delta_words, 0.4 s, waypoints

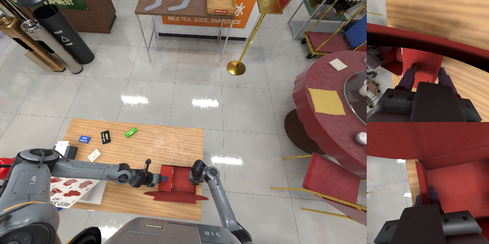R 79 942 -76, -3 90 -42, -100 0 8, 13. L -140 873 -43, 42 90 -4, -90 43 8, 57. Base. Head 6 69. Camera 1768, 0 93 36, 100 0 0

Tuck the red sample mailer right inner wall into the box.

R right 0 tipnear 1 close 13 L right 10 down 39 near 1 tipaway 1 tipleft 16 close 1 B500500500
